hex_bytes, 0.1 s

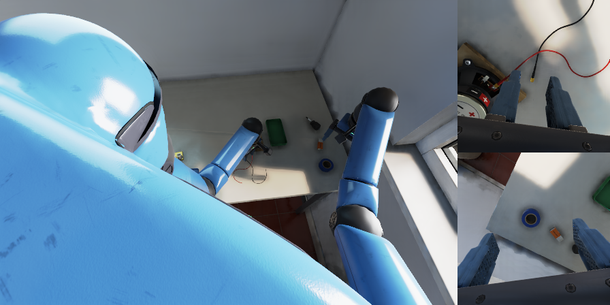R 385 655 364, 0 100 0, -74 0 67, 94. L 86 882 438, 0 100 0, -73 0 -68, 34. Camera 938, 0 89 45, 100 0 0

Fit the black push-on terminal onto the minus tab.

8008008008008008000008018228297FE7FF81DDEF
